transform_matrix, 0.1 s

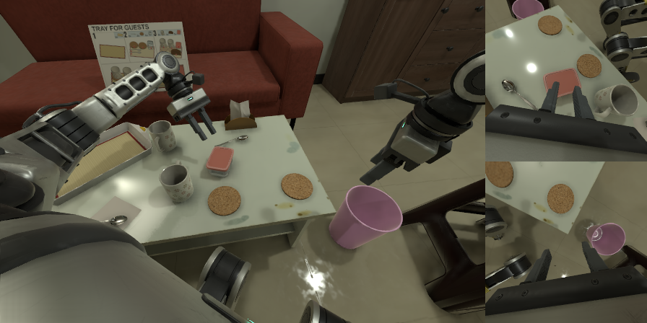R 459 -86 199, 4 16 -99, 97 -23 0, 60. L 451 341 134, -12 -63 -77, -98 20 0, 27. Base. Head 28 48. Camera 109 37 500, 59 32 -74, 47 -88 0
right matrix: 0.224 0.974 0.037 0.459 0.960 -0.227 0.164 -0.086 0.168 -0.001 -0.986 0.199; gripper: 0.060
left matrix: -0.153 -0.980 -0.124 0.451 -0.752 0.197 -0.629 0.341 0.641 -0.003 -0.768 0.134; gripper: 0.027
base: 0.000 0.000 0.000
head: 0.492 0.839

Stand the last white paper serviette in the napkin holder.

right matrix: 0.224 0.974 0.037 0.459 0.960 -0.227 0.163 -0.085 0.168 -0.001 -0.986 0.199
left matrix: -0.153 -0.981 -0.123 0.450 -0.752 0.196 -0.629 0.342 0.641 -0.003 -0.768 0.134
base: 0.000 0.000 0.069
head: 0.490 0.838
